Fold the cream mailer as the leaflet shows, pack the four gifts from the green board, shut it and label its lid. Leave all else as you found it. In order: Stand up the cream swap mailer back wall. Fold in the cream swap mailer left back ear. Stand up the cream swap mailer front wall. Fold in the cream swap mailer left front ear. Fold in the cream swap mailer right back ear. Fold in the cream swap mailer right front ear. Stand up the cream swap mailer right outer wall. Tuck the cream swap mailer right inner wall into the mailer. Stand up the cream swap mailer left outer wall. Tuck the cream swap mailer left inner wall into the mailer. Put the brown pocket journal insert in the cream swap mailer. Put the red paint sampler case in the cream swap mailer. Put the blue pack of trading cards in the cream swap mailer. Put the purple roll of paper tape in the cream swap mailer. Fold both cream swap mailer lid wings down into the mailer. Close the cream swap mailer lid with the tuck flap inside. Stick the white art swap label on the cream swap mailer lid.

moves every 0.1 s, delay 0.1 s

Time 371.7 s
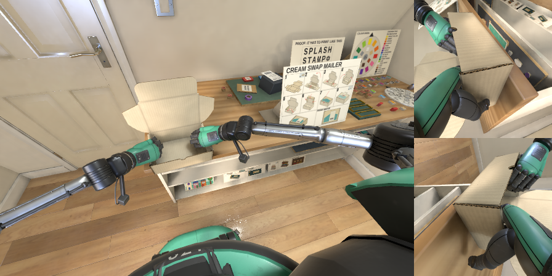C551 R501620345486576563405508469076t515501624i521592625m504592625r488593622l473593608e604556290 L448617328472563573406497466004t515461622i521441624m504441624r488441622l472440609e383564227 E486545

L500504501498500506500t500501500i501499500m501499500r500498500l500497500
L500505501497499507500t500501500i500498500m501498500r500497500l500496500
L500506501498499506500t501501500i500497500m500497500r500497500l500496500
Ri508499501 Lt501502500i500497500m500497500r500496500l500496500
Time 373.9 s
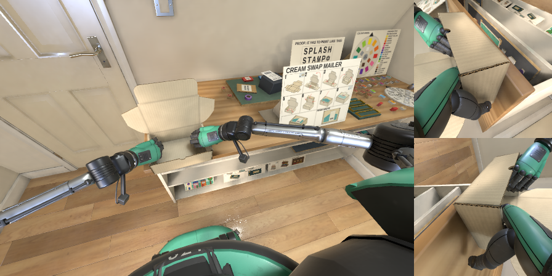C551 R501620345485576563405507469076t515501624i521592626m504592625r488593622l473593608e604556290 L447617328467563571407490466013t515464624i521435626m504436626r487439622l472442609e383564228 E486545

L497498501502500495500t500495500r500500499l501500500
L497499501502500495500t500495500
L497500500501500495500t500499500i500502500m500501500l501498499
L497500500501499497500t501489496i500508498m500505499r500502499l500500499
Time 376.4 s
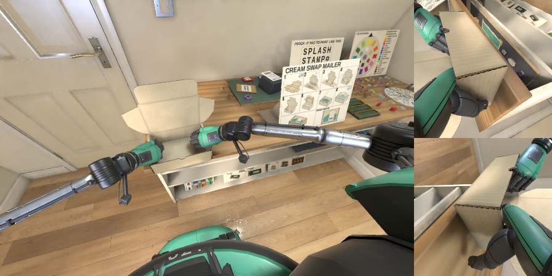C551 R501620345485576563405508469075t515501624i521592625m504592625r488593622l473593608e603557291 L447620328467564569407491464005t510460624i521440625m504440625r488440621l472442609e383566229 E486545

Ri507498501 Li500506498
Lt506485495
L494520501503500503500t506486495m500502499
hold
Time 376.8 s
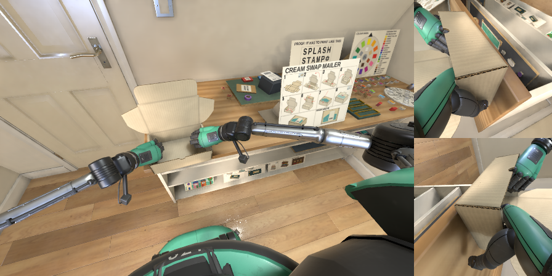C551 R501621345485576563405507469075t515501624i521592626m504592625r488593622l473593608e603557291 L447620328467565568407490464005t510460624i521440625m504440625r488440621l472442609e383566230 E486545

Ri508499500 Li500505498
hold
hold
hold
L493518502
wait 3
Ri507499500
hold
hold
R502506500t500507500i502494500m500495500r500495500l500495501 L495515502t507481493i500508498m500504499r500501500
R502500501i500493500 L496512502505501502500t507480492i500509497
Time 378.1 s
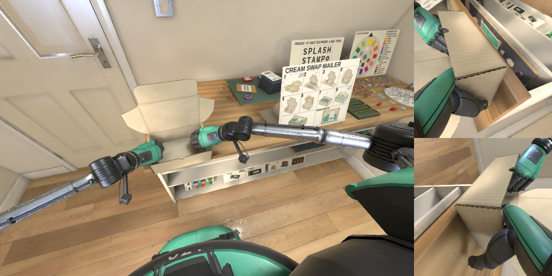C551 R501621344486576563405508469074t515502624i521592625m504591625r488592622l473592608e603556291 L447620328466565568407490463005t510460624i521440625m504439625r488440621l472442609e383566230 E486545

R500495502503500499500t500507501m500495500l500494501 L497509503505501501500m500504498
R497492505508501502500t500506501i500493501m500495500r500495500l499499499 L498506503r500502499
R495494505511502505500t500505500i500494500m500495500r500495500l499501499
R494496505512502506500t500503500i500494500m500495500r500495500l499503498 L498506502504501501500
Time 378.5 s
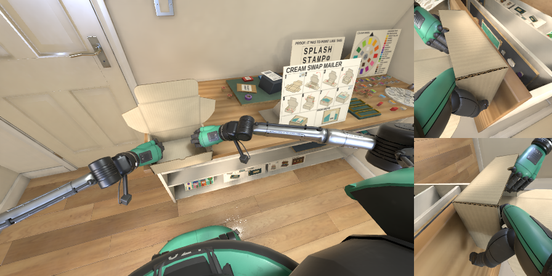C551 R501618345485572568405508471060t515510625i521585625m504585625r488586622l474583611e605557289 L447620328467565568407491464005t511460624i521440625m504440625r488440621l472442609e384566229 E486545

R495499504510501505500t500503500i500495500m500495500r500495500l499503498
R496500503508501504500t500504500i500495500m500495500r500495500l499504498
Ri500495500m500495500r500495500l499508498
R499501501502500501500t500504500i500495500m500495500r500495500
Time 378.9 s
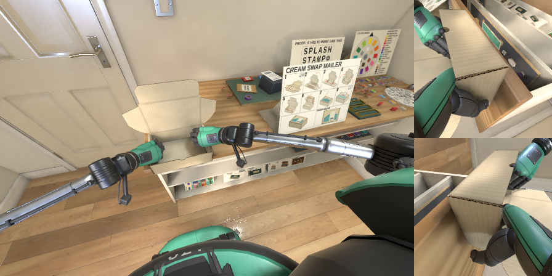C551 R499617346482562577404505473049t515514625i521578625m504579625r488580622l473583611e605562285 L448620328467564569407491465005t511460624i521440625m504439625r488440621l472442609e383566229 E486545

Rt500504500i500495500m500495500r500495500
Rt500504500i500495500m500495500r500495500
Rt500504500i500495500m500495500r500495500
Rt500504500i500495500m500495500r500495500
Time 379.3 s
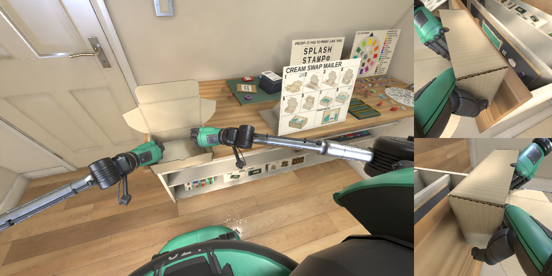C551 R499617347482561577404505473037t515519625i521571625m504572625r488573622l472590609e605562285 L448620328468564569407491465005t511460624i521440625m504439625r488440621l472442609e383566229 E486545

Rt500504500i500495500m500495500r500495500
Rt500504500i500495500m500495500r500495500
R500505501500500499500t500504500i500495500m500495500r500495500
R500509501500501498500t500504500i500495500m500495500r500495500
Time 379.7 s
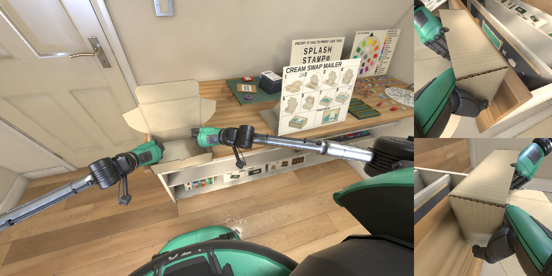C551 R500617347482561577404506473027t515524625i521565625m504566625r488567622l472590609e605562285 L448620328468564569407491465005t511460624i521440625m504439625r488440621l472442609e383566229 E486545

R500512501501501497500t500505500i500495500m500495500r500495500
R500511500t500505500i500495500m500495500r500495500
R501513501501501497500t500505500i500495500m500494500r500495500
R502515501t499500500i500495500m500494500r500494500
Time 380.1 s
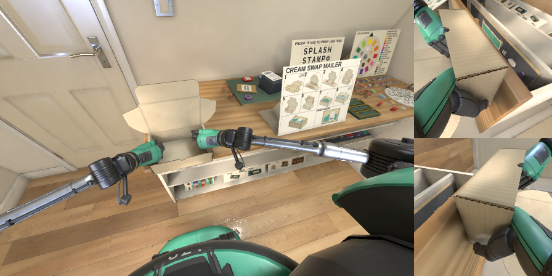C551 R499619347484561578404508474016t515529625i521560625m504561626r488562622l472590609e604564286 L448620328468564569407491465005t511459624i521440625m504439625r488440621l472441609e383566229 E486545

R502515502t500498500i500495500m500494500r500494500
Ri500495500m500494500r500494500 Lt504480492r500501500l501501500
Ri500494500m500494500r500494500
Rt500505499i500499499m500500499r500494500
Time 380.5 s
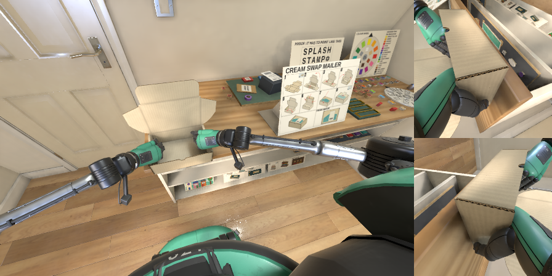C551 R499621346486564576404510474011t515527625i521554626m504553626r488555622l472590609e603563287 L447620328468564570407491465005t511459624i521440625m504439625r488440621l473441609e383566229 E486545

Rt501512497i499496497m500500498
Rt501519495i499493496m500498498
Rt502520494i499492496m501497498l500499500
R502510503t502522492i499490496m501496498r500496498 L498506503t505477490i499511496m500505498r500503499l500501499
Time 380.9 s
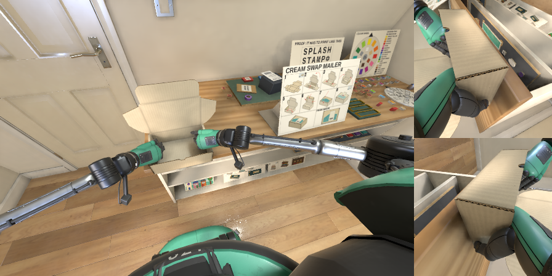C551 R500621347487564575404510474005t515532624i520552624m504552624r488551622l472589609e603563287 L447620328467564569407491464005t511459624i521440625m504439625r488439621l473442610e383566229 E486545

R502505503t503525490i499488495m501495497 L497502506t506474488i499513495m500507497
R501499505l500498501 L496499511503501502500t506473487
R500496512505502501500 L495498522503503501500e501496512
R499495519505503501500 L494499530502504501500t506474488i499514495e503494519
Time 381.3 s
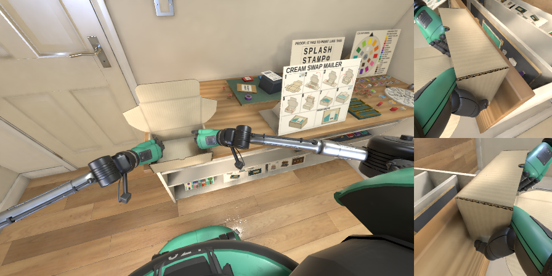C551 R500619349489563577403511477004t515533624i520552625m505552624r487550622l472588610e603563286 L447619333469563571406491467004t511459623i521440625m504439624r488440621l473442609e384565230 E486545

R498496523504504502500i500488494l501500500 L493500531502504501500e504494520
R498497523503504502500l501501500 L494501526501503501500
R499498515t502524490 L495502516
R500499507 L497502507500500500500
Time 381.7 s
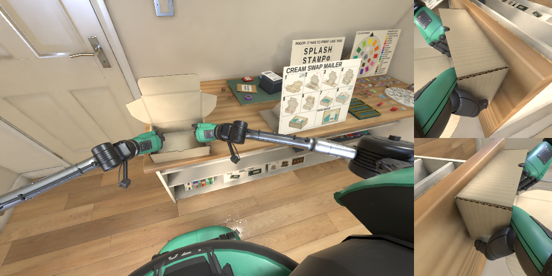C551 R499619356492561579402511482004t516533623i520553624m505552624r487550622l472588610e600565289 L446619341472562573405491471004t511459624i521440625m504439624r488440621l473442609e385563238 E486545

R501500502501500501500
hold
Ll499500500
L500500500500500500500
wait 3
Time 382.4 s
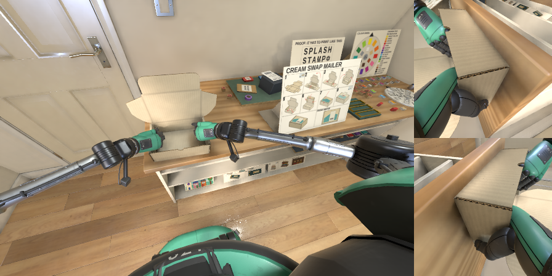C551 R499619356492561579402511482004t515533623i520553624m505552624r487551622l472588610e600565289 L446618341472562573405491471004t511459624i521440625m504439624r488440621l472441609e385563238 E486545

L500500500
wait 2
L500500500
hold
Rt501512496i500493498m500497499r501498499 Lt503486495i500507498m500503499r500502500
Rt501500500i500499500m500499500r500499500l500501500 Lt499500500i500501500m500501500r500501500
Rt500499500i500501500m500501500r500501500 Lt500501500i500499500m500499500r500499500l500499500
Rt500499500i500502500m500502500r500502500l500502499 Lt500501500i500498500m500498500r500498500l500498500
Rt500499499i500502499m500502499r500503500l500502499 Lt501501500i500498500m500497500r500497500l500497500
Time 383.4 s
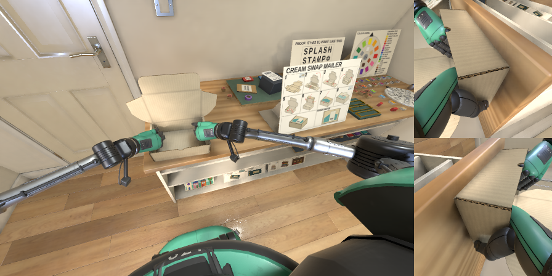C551 R500619356492561579402510482008t516531624i520555625m505554625r487553622l471589609e600565288 L446618341472562573405491471009t510461624i521437625m504437625r488438621l472440609e385563238 E486545

Rt500498500i500502500m500503500r500503500 Lt500502500i500497500m500497500r500497500l500496500
Rt500491500i500511500m500512500r500511499l500508497 Lt502513500i500491500m500492500r500492500l500491500
Rt499486501i500514501m500515501r500515500l501510496 Lt503516500i500486500m500490500r500490500l499488500
Rt499489501i501513501m500513501l501508497 Li500491500m500493500r500493500l500490500
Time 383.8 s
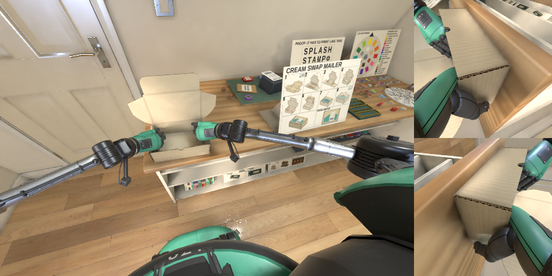C551 R500619356492561579402510482030t515522624i520567625m505567625r487565622l471598606e600565288 L446618341472562573405491471031t513473624i521426625m504429625r488429622l472430609e385563238 E486545

Rt500496500i501507500r500506500l501502499 Lt502507500i500498500m500498500
Rt500502500m499503500r500504499l501498501 Li500504500l501498500
Rr500504499 Lt501501500
Rl500498501
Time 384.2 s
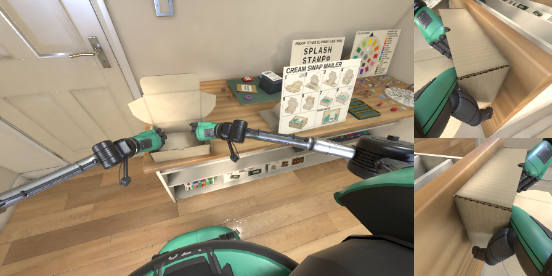C551 R500619356492561579402510482035t515521624i521571625m504571625r487571621l472597606e600565288 L446618341472562573405491471034t514477624i521428625m504428625r488428622l473426609e385563238 E486545

Rt500501500l500497501
R499497500500499501500t500501500l500497502 L500497500500500499500
R499491500499499503500l501496502 L499493501501500498500
R499485498497498504500l501496502 L499486499499500496500
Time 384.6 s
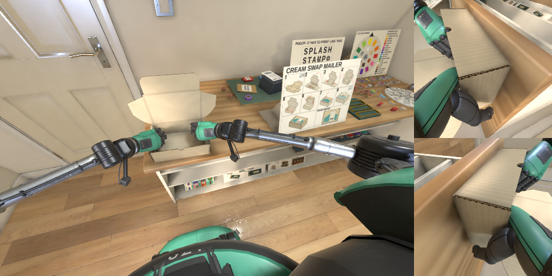C551 R499617356490561579402509481034t515522624i521571625m504572625r487572621l472594607e601564288 L446617342472562573405492471034t515478624i521429625m504428625r488428622l473426609e385562237 E486545

R501481494495498503500l500495502 L501479493495501495500
R503472489491498502500l500496501 L501468486490501493500
R506462484485498501500l500496501 L500458479485500490500
R511458483480503502500l500496500 L493457474482494488500
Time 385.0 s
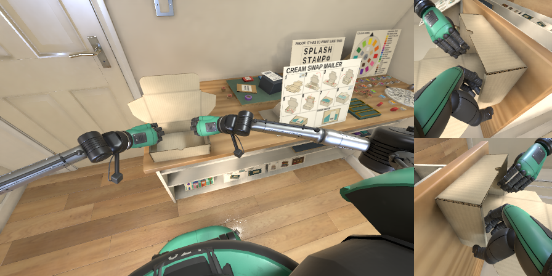C551 R500607352486570570402503478034t515522624i521571625m504572625r487572621l472588609e605555289 L446606336480573565404498472034t515478624i521429625m504428625r488428622l473426609e380552236 E486545

R517463485478511502500l499499500 L483466472481485487500
R521471490478519502500l500497500 L475477472481478487500
R522476494480523502500 L471481473482474488500
R523479496480524502500l501493500 L470482474483473488500
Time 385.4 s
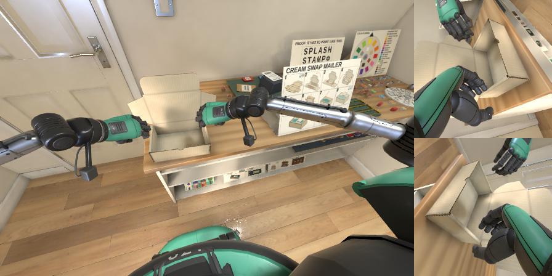C551 R509594346498588547400495504034t515522624i521571625m504572625r487572621l472584610e609548287 L436595323481591536417505444034t515478624i521429625m504428625r488428622l473426609e376544227 E486545

R523480496481524501500 L470481474483473488500
R525480497481525501500l500494500 L470487478486473487500
R525481497482525502500l500495500 L471495486494473487500
R531485496484526503500l500495500 L472507497504474487500
